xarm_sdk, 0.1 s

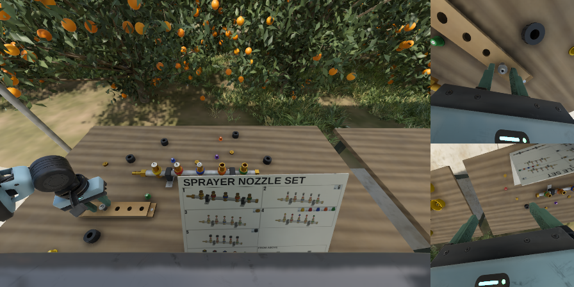R 348 -414 468, 0 0 -100, 0 100 0, 110. L 347 407 50, -1 0 -100, -47 88 0, 33. Base. Camera 152 0 570, 69 0 -72, 0 -100 0
right.set_servo_cartesian([348.0, -414.1, 468.2, -179.9, 0.1, 180.0])
right.set_gripper_position(850)
left.set_servo_cartesian([347.1, 407.4, 50.3, 180.0, -0.4, -152.0])
left.set_gripper_position(253)
base.move(0.0, 0.0, 0.0)

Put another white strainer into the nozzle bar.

right.set_servo_cartesian([347.9, -414.1, 468.2, -179.9, 0.1, 180.0])
left.set_servo_cartesian([346.3, 406.9, 47.8, 180.0, -0.4, -152.0])
base.move(-0.1, 0.1, 0.0)
